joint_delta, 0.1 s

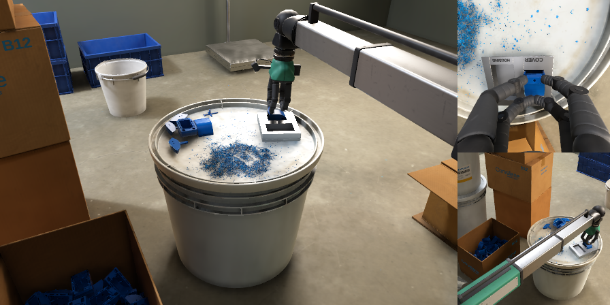R joints 4 250 238 5 -91 16, 1010 -51 467, -2 9 -100, 94 -35 -5, 20, tips 18 -16 146, 18 19 146, -18 5 142, -18 -5 142. Torso joints 382. Camera 86 497 966, 78 -33 -53, -39 -92 -1

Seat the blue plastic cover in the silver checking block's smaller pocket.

R500500500500500500485t500523489i500466483m500481489r500519489 T496
